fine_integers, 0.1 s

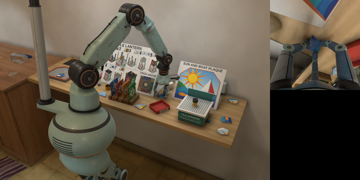R 406 -261 21, 1 0 -100, -100 5 -1, 36, tips 0 -25 147, 23 13 147, -23 13 147. Base. Camera -883 -683 848, 78 37 -51, 42 -91 -2
40574,-26094,2064,-21598,22768,-97,3596,0,-2485,14664,2271,1287,14700,-2338,1349,14723,0,0,0

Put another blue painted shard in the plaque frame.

40288,-26021,1906,-21845,22531,-97,1857,0,-1942,14418,1577,905,14336,-1541,905,14327,2,-7,0
